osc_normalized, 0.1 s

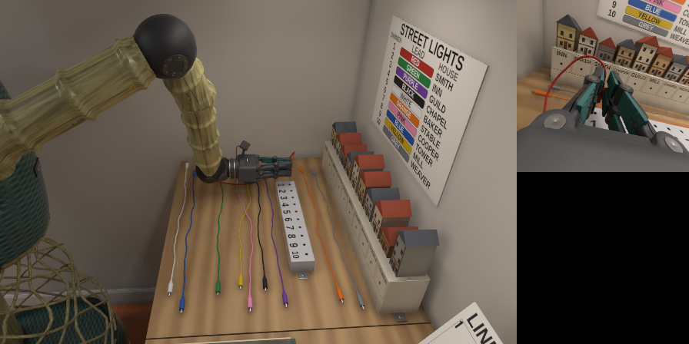R 869 -67 103, 97 -25 -1, -25 -97 -1, 9. Base. Camera 483 -939 718, 27 79 -55, 95 -32 1

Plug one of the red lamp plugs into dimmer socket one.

[0.003, -0.008, -0.018, 0.000, 0.000, 0.000, 1.00, 0.000, 0.000, 0.000]
